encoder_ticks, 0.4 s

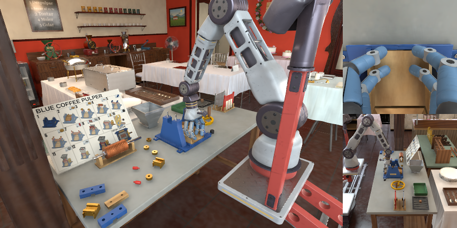R joints 4 29 126 -1 35 -93, 689 -28 48, -17 0 -98, -1 100 0, 39, tips 18 -28 147, 18 27 147, -18 24 146, -18 -25 145. Torso joints 369. Base. Camera 107 699 550, 67 -64 -38, -70 -71 -3
2089,2381,3479,2031,2445,990,39,18,-28,147,18,27,147,-18,24,146,-18,-25,145,369,0,0,2048

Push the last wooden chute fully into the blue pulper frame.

2059,2321,3509,2037,2469,1073,40,18,-28,147,18,28,147,-18,44,148,-18,-42,148,369,0,0,2048
